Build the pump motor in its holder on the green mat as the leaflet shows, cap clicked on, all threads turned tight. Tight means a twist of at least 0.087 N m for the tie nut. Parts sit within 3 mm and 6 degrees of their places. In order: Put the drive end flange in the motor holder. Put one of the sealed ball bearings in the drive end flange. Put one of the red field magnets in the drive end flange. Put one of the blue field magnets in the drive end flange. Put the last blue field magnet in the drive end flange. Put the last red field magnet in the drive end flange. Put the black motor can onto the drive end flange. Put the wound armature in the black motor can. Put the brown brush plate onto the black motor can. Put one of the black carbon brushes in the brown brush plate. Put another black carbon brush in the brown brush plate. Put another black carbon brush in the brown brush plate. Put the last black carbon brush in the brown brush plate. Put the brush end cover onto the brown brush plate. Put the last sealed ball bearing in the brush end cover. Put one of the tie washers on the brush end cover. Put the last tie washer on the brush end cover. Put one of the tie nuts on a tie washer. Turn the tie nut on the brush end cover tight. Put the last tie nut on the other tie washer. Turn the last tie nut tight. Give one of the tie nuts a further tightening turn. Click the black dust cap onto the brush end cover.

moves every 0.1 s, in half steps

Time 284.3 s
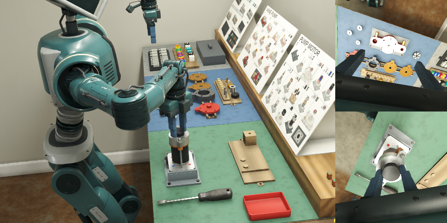C527 R493671559500600499566501575037e467612489 L472635707501600501485500599110e402584736

R500508500
R500502500
R500498500
R500496500
hold
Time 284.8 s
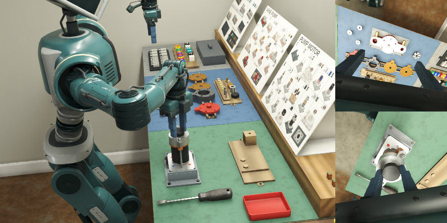C527 R493671559500600499566501575037e467612489 L473635707501600501485499599110e402584735

hold
R500496500500500500511
hold
hold
hold
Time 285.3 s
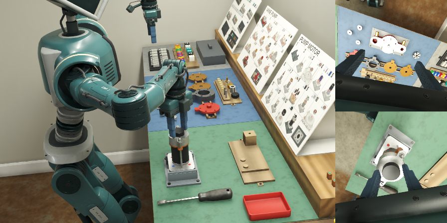C527 R493671559500600500566500575048e467612489 L472635707501600501485499599110e402584735

R500496500
R500486500
R498468501
R497448499
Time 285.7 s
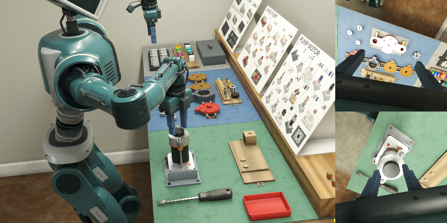C527 R493668559500600500566501575048e467611489 L472635707501600501485499599110e402584735

R495428493e488472496
R493412486
R487414471
R481430454
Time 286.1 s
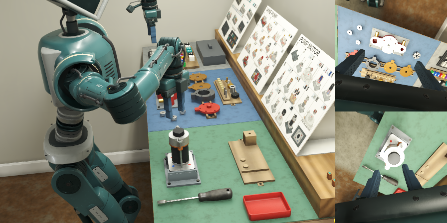C527 R492651556500600500566500575048e463606487 L472635707501600501485500599110e402584735

R474454441
R473474437
R476488445
R484496461
